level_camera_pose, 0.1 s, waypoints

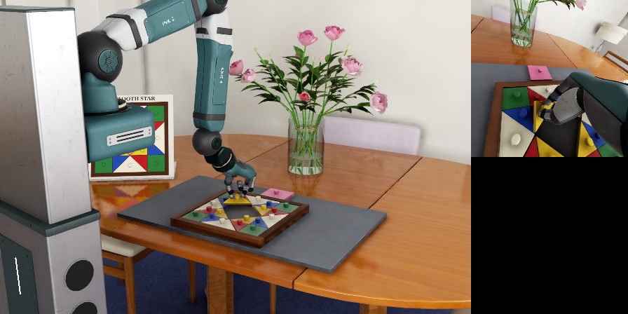R 1 570 1541, -13 93 35, 95 2 31, 4, tips 16 32 125, 16 58 125, 7 44 70. Base. Camera 1338, 0 29 96, 100 1 0
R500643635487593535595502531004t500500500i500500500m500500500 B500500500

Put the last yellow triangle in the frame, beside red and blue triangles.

R501644634487595528593501537000t500503499i500497499
